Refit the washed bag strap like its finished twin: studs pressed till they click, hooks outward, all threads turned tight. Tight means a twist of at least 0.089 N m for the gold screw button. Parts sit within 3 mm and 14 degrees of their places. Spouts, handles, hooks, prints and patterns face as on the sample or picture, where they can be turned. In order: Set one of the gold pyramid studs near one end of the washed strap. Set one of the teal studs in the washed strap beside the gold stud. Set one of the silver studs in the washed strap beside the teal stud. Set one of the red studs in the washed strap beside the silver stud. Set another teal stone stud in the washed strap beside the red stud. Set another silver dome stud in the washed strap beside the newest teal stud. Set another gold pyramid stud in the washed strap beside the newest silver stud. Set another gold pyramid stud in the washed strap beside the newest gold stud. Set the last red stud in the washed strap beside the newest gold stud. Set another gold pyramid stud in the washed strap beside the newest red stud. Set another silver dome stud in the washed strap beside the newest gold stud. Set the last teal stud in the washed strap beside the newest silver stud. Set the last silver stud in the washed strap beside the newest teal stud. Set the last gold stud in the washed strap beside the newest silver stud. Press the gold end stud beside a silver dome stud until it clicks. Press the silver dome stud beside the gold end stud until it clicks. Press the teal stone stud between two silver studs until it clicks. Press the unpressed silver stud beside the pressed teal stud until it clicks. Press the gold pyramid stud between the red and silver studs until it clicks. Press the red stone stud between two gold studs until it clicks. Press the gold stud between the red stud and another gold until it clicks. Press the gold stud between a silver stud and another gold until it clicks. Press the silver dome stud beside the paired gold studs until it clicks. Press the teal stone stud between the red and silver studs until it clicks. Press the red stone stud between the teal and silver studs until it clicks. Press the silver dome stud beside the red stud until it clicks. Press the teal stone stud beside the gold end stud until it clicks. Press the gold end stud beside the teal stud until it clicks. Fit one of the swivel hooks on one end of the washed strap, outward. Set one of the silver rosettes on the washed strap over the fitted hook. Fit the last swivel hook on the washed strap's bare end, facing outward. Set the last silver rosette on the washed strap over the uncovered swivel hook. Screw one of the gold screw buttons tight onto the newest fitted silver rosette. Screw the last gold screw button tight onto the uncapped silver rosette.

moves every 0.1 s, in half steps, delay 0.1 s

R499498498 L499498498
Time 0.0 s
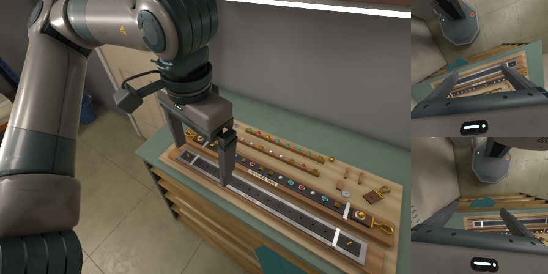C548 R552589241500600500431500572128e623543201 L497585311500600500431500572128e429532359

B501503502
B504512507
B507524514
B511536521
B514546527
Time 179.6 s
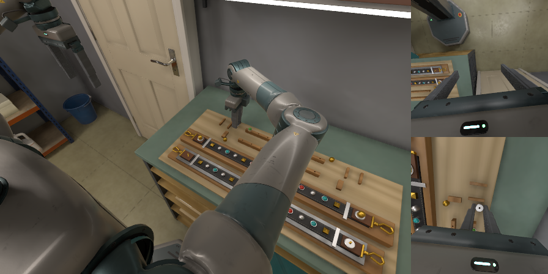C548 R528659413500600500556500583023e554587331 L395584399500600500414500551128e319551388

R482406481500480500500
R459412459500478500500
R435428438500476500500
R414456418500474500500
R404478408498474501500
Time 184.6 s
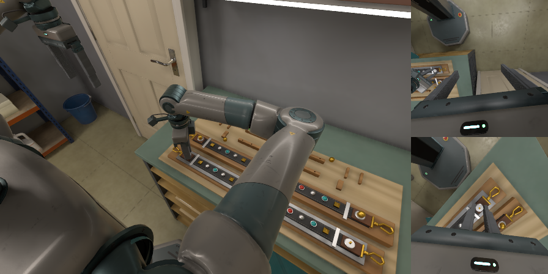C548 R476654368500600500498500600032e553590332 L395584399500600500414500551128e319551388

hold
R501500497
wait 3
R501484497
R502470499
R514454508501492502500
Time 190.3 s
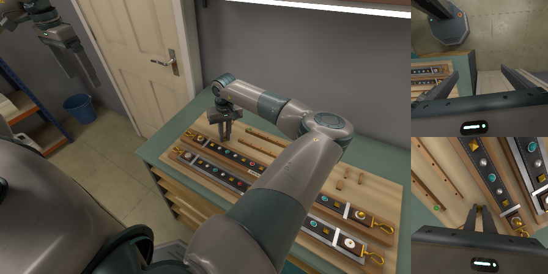C548 R513661392500600500403500477016e564586323 L395584399500600500414500551128e319551388

R489424490500480500500
R473412481500474500500
R446420465500470500500
R418440449500468500500
R398466438500468500500
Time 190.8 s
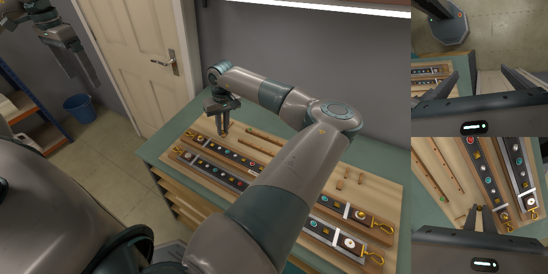C548 R510647390500600500406500465016e564578324 L395584399500600500414500551128e319551388

R386484430500468500500
R384494430498468501500
R387498432498468501500
R400500438498468501500
R417500447498468501500
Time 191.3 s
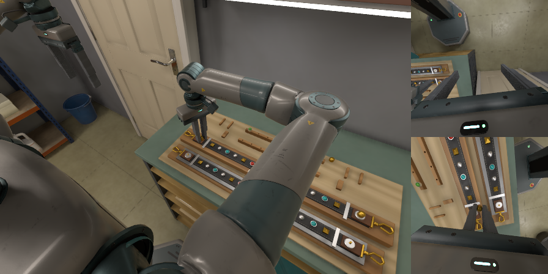C548 R488643377500600500417500444016e558576329 L395584399500600500414500551128e319551388

R436500459498468501500
R455500471498468501500
R473502481500474500500
R487504489501480502500
hold
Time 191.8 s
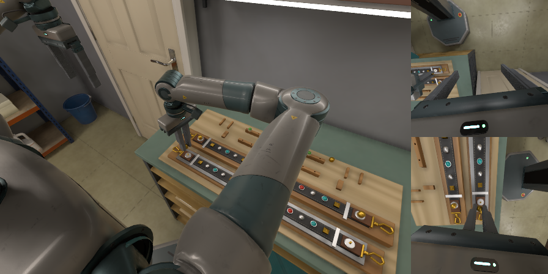C548 R475644369500600499431500428016e552577334 L395584399500600500414500551128e319551388

hold
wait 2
R501498497
hold
hold
R508512493500490500500
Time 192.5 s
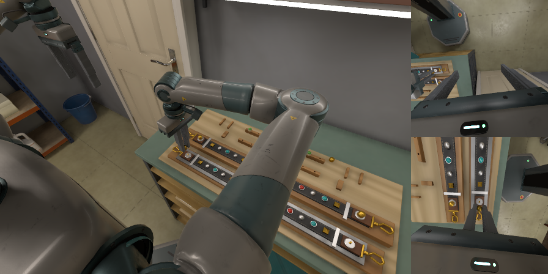C548 R474644369500600500435500424016e552578334 L395584399500600500414500551128e319551388

R512524488500480500500
R512532488500474500500
R508528490502472499500
R504522495502480499500
R502516496
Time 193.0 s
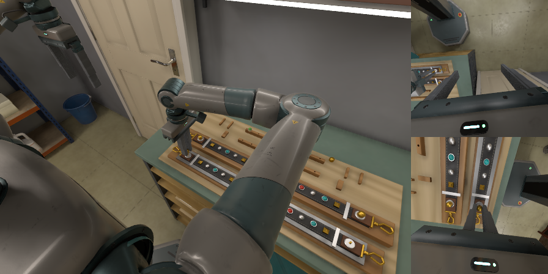C548 R476649368500600500446500416016e553580333 L395584399500600500414500551128e319551388

R501512497
R501512497
R501512497
R501510497
hold
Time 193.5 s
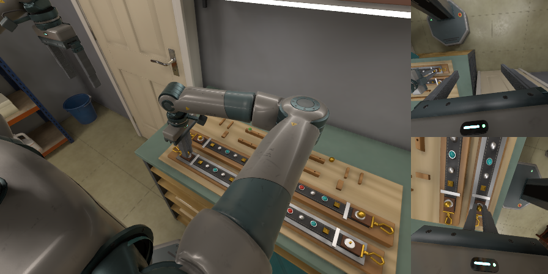C548 R476652368500600500448500414016e553582333 L395584399500600500414500551128e319551388

hold
R500508496498542501500
R500508496498586501500
R500506496498622501500
R500500496500636500500
R500500496500640500500
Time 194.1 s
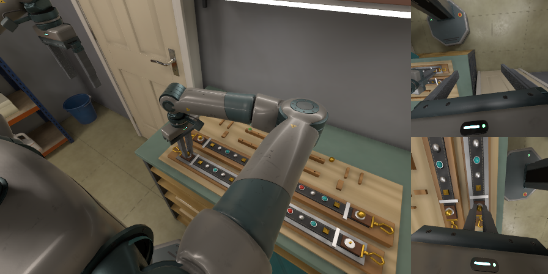C548 R476653368500600500416500446016e553584332 L395584399500600500414500551128e319551388

R500500496500640500500
R500500496500640500500
R500500496500640500500
R500500496500642500500
R500500496500642500500
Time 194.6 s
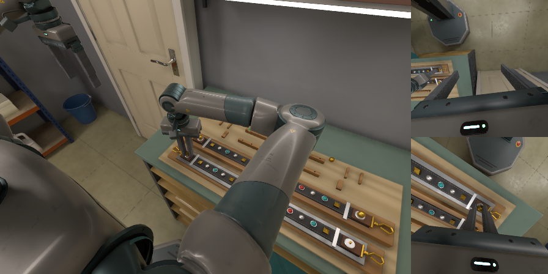C548 R476653368500600500405500530016e553587332 L395584399500600500414500551128e319551388

R500500496500642500500
R500500496500640500500
R500500496500640500500
R500500496500640500500
R500500496500642500500
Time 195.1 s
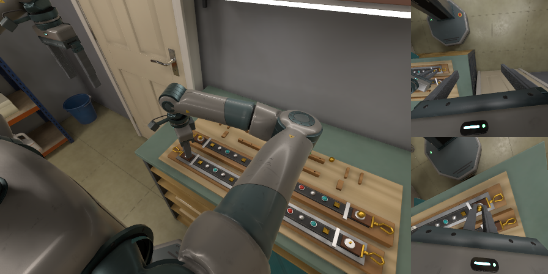C548 R476653368500600500472500596016e552592332 L395584399500600500414500551128e319551388

R500500496500642500500
R500500496501640502500
R500500496501640502500e499508498
R500500496500640500500e503492501
R500500496500642500500
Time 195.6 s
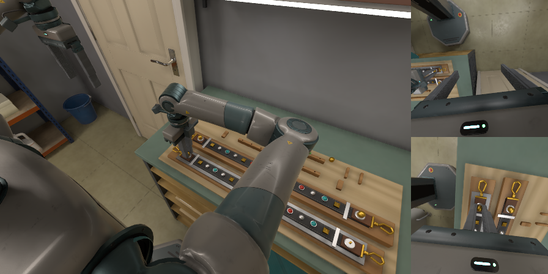C548 R476653368500600500564500577016e551597331 L395584399500600500414500551128e319551388

R500500496500642500500
R500500496500640500500e497508499
R500500496500640500500e501492502
R500500496500640500500
R500500496500640500500
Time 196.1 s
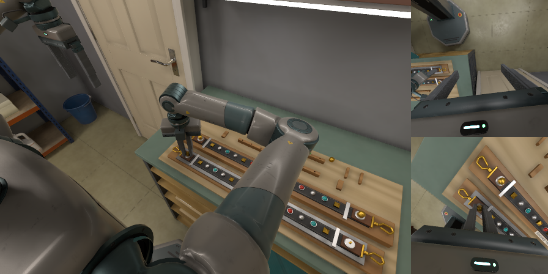C548 R476653368500600500599500489016e552596331 L395584399500600500414500551128e319551388

R500498496500640500500e496516498
R500498496500640500500e498498501
R500498496500632500500
R500498496500596500500
R500498496500554500500
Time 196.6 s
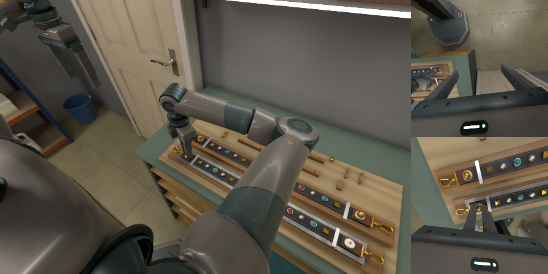C548 R476653368500600500546500411016e552596331 L395584399500600500414500551128e319551388

hold
hold
hold
hold
R500498496500452500510
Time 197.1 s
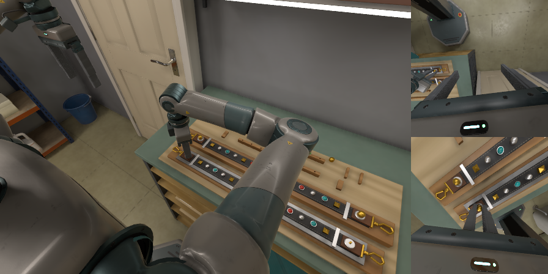C548 R476653368500600500524500403016e551597331 L395584399500600500414500551128e319551388

R500498496500406500507
R500498496500368500500
R501496497500356500500
R501496497500352500500e508464505
R501496497500352500500
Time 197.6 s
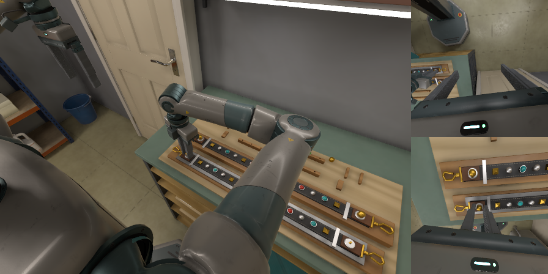C548 R476653368500600500574500433023e552594331 L395584399500600500414500551128e319551388

R501498497501356502500
R501498497501360502500
R501498497501364502500
R501498497500364500500
R501498497500366500500
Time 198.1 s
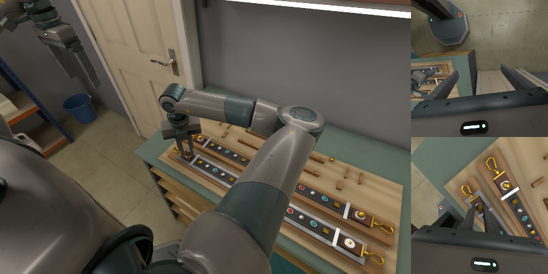C548 R476653368500600500593500536023e553587332 L395584399500600500414500551128e319551388

R499498498500366500500
R501498497500366500500
R501498497500364500500
R501498497500364500500
R501498497500364500500
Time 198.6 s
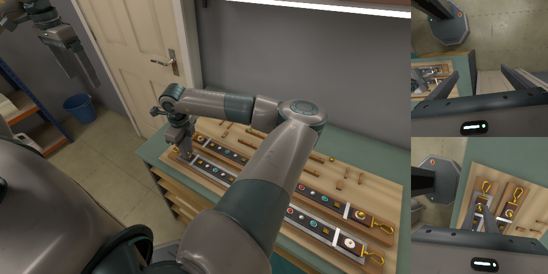C548 R476653368500600500525500597023e553583333 L395584399500600500414500551128e319551388

R501498497500366500500
R501498497500366500500
R501498497500366500500
R501498497500364500500
R501498497500364500500
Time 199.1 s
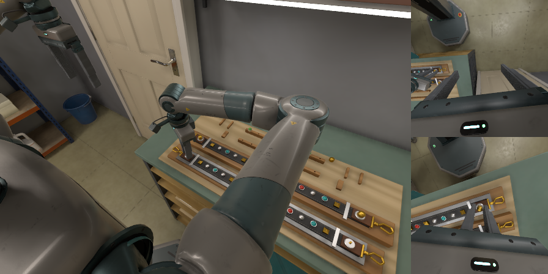C548 R476653368500600500444500583023e553581333 L395584399500600500414500551128e319551388

R501498497500364500500
R501498497500366500500
R501498497500366500500
R501498497500366500500
R501498497500364500500
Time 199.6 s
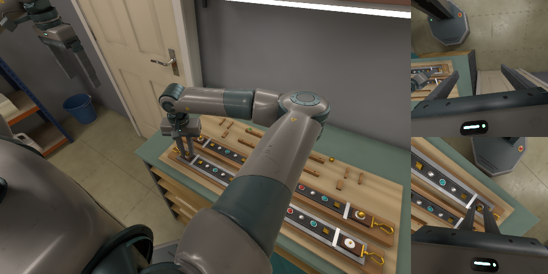C548 R476653368500600500400500493023e553578333 L395584399500600500414500551128e319551388

R501498497500364500500
R501498497500378500500
R501498497500454500500e495492503
R501498497500538500477
R501498497500606500500
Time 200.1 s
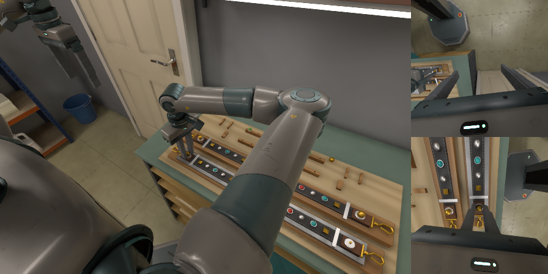C548 R476653368500600500429500429022e553576333 L395584399500600500414500551128e319550388

R500500496500636500500
R501500497500646500500
R501500497500648500500
R501500497500648500500e500512500
R501500497500648500500
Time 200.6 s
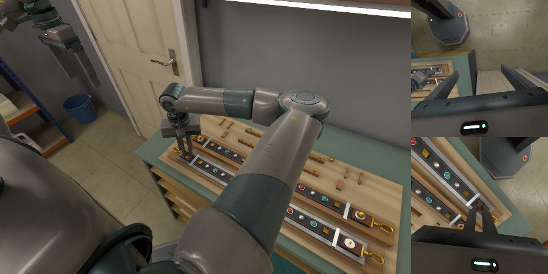C548 R476653368500600500400500505016e553578333 L395584399500600500414500551128e318550388

R501500497500648500500
R501500497500650500500
R501500497500650500500
R501500497500650500500
R501502497500648500500
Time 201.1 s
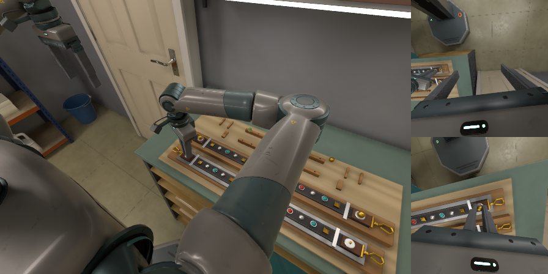C548 R476653368500600500463500593016e553582333 L395584399500600500414500551128e319551388

R501502497500648500500
R502504496500648500500
R502504496500648500500
R501504495500648500500
R501506495500648500500
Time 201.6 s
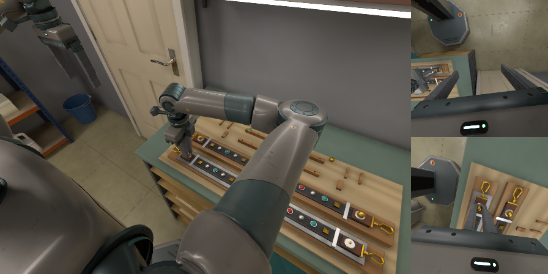C548 R476653368500600500553500585016e553585332 L395584399500600500414500551128e319551388

R501506495500650500500
R501506495500650500500
R501506495500648500500
R500506496500648500500e495524499
R500506496500648500500
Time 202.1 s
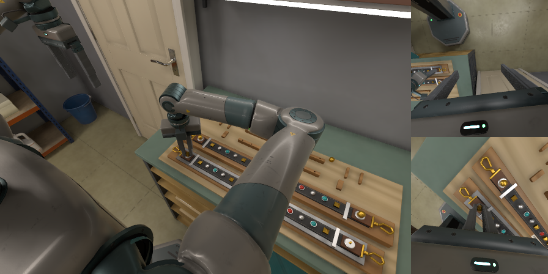C548 R476653368500600500600500496016e553590332 L395584399500600500414500551128e319551388

R500506496500648500500
R500506496500648500500
R500504496498642501500
R500504496498602501500
R500504496498558501500
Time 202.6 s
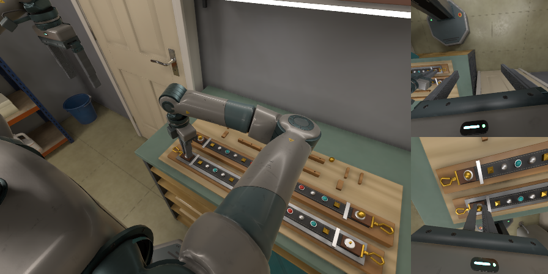C548 R476653368500600501540500408016e552596331 L395584399500600500414500551128e319551388

hold
hold
hold
hold
R500504496500452500510
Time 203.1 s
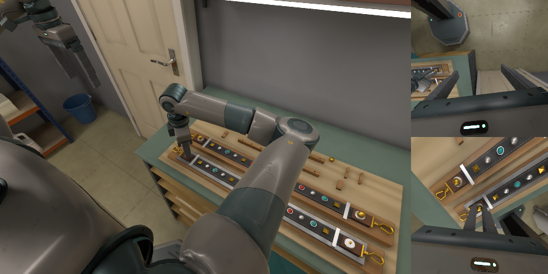C548 R476653368500600500524500403016e552596331 L395584399500600500414500551128e319551388

R500502496500406500508
R501500497500368500500
R501494497500356500500
R501494497500354500500
R501494497500354500500
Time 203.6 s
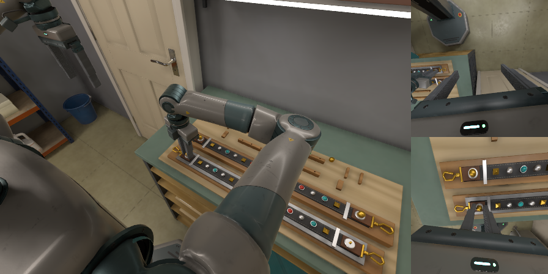C548 R476653368500600500581500441024e552592331 L395584399500600500414500551128e319551388

R499496498500356500500
R501496497500360500500
R501498497500362500500
R501498497500364500500
R501498497500364500500
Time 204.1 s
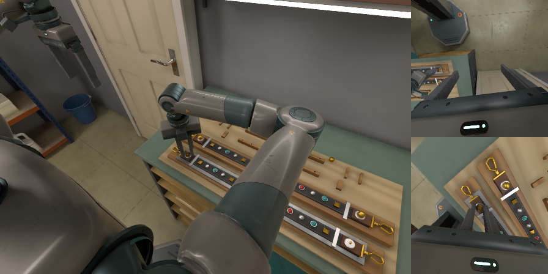C548 R476653368500600500596500527024e553588332 L395584399500600500414500551128e319551388

R501498497500364500500
R501498497498366501500
R501498497500366500500
R501498497500366500500
R501498497501364502500
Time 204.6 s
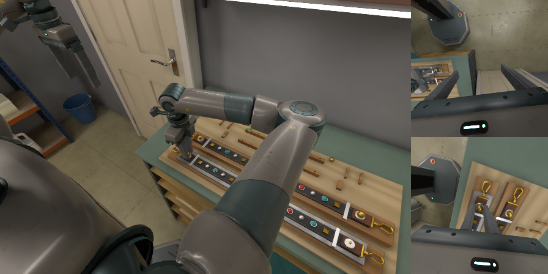C548 R476653368500600500525500597024e553584333 L395584399500600500414500551128e319551388

R501498497500364500500
R501498497500364500500
R501498497500366500500
R499498498500366500500e498480504
R501498497500366500500
